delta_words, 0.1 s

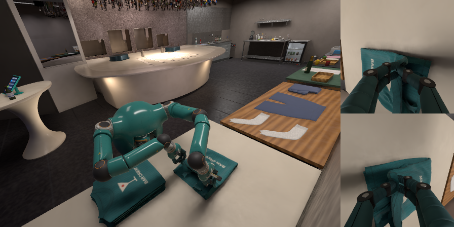R 26 690 685, 38 86 33, 63 -51 59, 0, tips 0 -10 145, 12 4 147, -12 5 147. L 172 689 531, 40 87 28, -62 49 -61, 0, tips 0 8 145, 12 -3 146, -12 -4 146. Base. Camera 788, -3 48 88, 100 6 0

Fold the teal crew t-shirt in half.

R left 9 down 22 near 6 tipaway 3 tipright 2t500527484i500479488m500479488 L left 9 down 22 near 6 tipaway 2 tipright 3t500473484i500520488m500520489 B500500500
